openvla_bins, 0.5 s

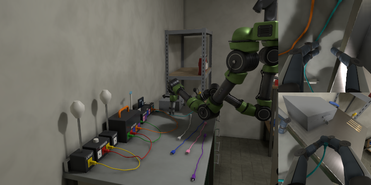R 416 75 1777, -17 26 95, 84 -47 28, 0, tips 0 -9 145, 12 -2 142, -12 15 147. L 254 146 1774, -5 97 23, 30 -20 93, 30, tips 0 25 144, 12 -23 148, -12 -21 147. Base. Camera 526, -4 -98 -20

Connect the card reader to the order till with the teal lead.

128 128 128 128 128 128 0 128 128 128 128 128 128 128 128 128 130 127 127 128 128 128 54 128 126 129 128 131 127 128 132 127 128 128 128
